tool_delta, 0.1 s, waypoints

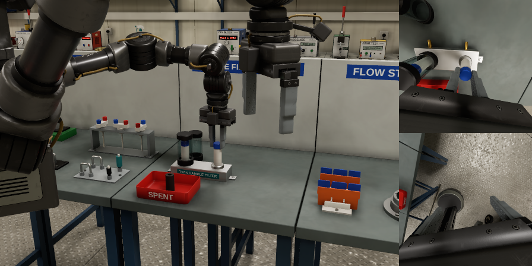R 107 192 677, 0 100 0, 36 0 -93, 110. L 52 471 1338, 0 100 0, 87 0 -49, 25. Base. Camera 591, 0 31 95, 100 2 0

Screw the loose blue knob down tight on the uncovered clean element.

R500500500 L500500502500500511489 B500500500
